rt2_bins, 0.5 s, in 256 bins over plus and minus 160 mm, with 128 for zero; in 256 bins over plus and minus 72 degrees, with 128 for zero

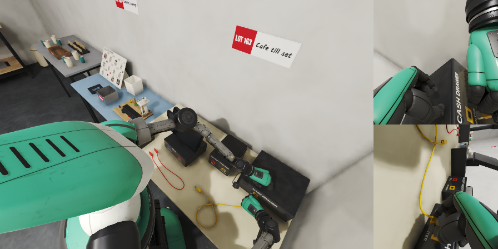R 586 -19 44, 58 39 -71, -59 80 -4, 1, tips 14 37 123, 16 60 125, 7 45 62, -10 43 56, -22 42 51. L 659 12 117, 42 -14 -90, -65 64 -41, 15, tips 14 -26 124, 15 -68 125, 7 -43 74, -10 -40 66, -21 -39 59. Base. Camera 163 -207 963, 19 65 -74, 96 -26 2

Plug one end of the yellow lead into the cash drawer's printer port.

0 134 129 127 133 134 124 255 129 128 128 128 128 128 128 128 128 128 128 128 128 128 128 128 128 128 128 128 128 165 129 128 128 128 128 128 128 128 128 128 128 128 128 128 128 128 128 128
